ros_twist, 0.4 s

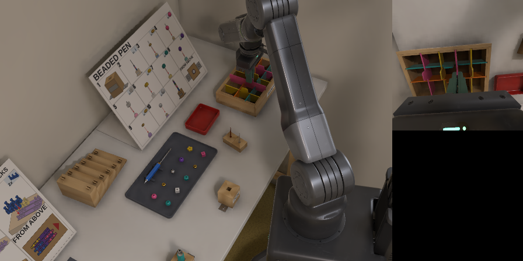R 306 -508 841, -1 0 -100, 32 95 0, 2. Base. Camera 143 755 2069, 18 -62 -76, -98 -21 -6

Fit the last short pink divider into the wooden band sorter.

twist: {linear: {x: -0.002, y: 0.000, z: -0.041}, angular: {x: 0.00, y: -0.01, z: 0.00}}
gripper: {position: 0.000}
cmd_vel: {linear: {x: 0.000, y: 0.000}, angular: {z: 0.000}}
